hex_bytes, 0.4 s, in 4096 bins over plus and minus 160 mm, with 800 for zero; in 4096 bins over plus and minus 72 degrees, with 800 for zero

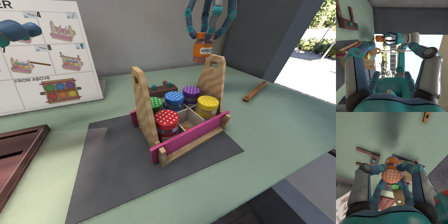R 90 17 324, -4 100 -2, -5 -3 -100, 35, tips 0 -24 122, 22 0 121, 0 25 122, -26 0 123. L -182 -33 173, 83 0 55, -39 -70 60, 91, tips 0 53 123, 52 0 123, 0 -52 123, -53 0 123. Base. Head -24 38. Camera 182, 0 62 79, 100 0 0

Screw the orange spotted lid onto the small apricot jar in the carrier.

3EC9225167BD81C2E0D6E80080080080080080080080080080080080078D78CB50800800800463800800800800800800800800800800800800800800800800800
